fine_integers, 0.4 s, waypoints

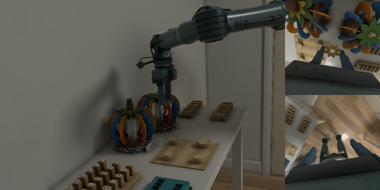R 345 -72 406, 0 0 -100, 0 -100 0, 110. L 370 528 149, 0 0 -100, 60 -80 0, 49. Base. Camera -688 1134 518, 87 -42 -27, -46 -89 -8
34509,-7247,40609,-31413,15,-5,11000,37023,52850,14894,-29803,-9892,23,4876,0,0,0

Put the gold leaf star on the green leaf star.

34524,-7246,40607,-31411,16,0,11000,46054,50404,17312,-29709,-10161,120,4567,11,-28,1
